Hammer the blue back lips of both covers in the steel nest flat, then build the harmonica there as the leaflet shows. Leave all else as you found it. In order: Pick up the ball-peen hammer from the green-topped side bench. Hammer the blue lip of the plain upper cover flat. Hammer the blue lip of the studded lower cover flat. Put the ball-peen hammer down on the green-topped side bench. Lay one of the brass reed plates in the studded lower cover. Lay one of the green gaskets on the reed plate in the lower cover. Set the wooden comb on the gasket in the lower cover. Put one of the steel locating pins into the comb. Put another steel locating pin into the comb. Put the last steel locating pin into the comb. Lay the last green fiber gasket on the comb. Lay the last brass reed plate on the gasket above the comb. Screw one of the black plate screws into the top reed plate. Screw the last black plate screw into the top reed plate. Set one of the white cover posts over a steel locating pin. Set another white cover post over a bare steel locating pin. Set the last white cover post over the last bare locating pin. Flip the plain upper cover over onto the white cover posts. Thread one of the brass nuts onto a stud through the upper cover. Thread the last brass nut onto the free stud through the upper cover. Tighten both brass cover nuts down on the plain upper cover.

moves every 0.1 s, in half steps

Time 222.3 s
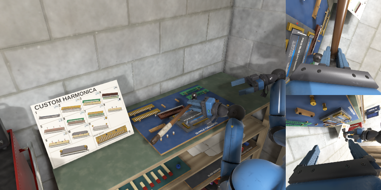C531 R625648506404527497503500400094e672694458 L555650479424516563479402499023e586703393

L518658504462500515500
L504536500493500506500
L482344491537500487500
L495466497506500496500
L520658505460500514500
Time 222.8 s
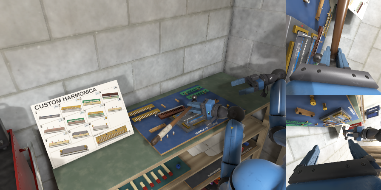C531 R625648506404527497503500400094e672694458 L557663479424520561482402510023e585704392

L506538501493500506500
L482344491537502487500
L494466499506500496500
L520656505463500513500
L504536500493500506500
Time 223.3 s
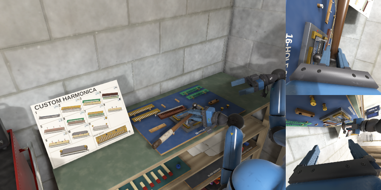C531 R625648506404527497503500400094e672694458 L558668479423519561485402512023e585709387

L482344491537500487500
L494466499506500496500
L520658505460500514500
L504538500492500507500
L483344490537500487500
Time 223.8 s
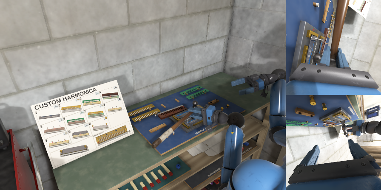C531 R625648506404527497503500400094e672694458 L557658479424517562482402505023e585708388

L495464497506500496500
L520656505461500513500
L504536502493500506500
L480320491543500485500
L477322492541500484500
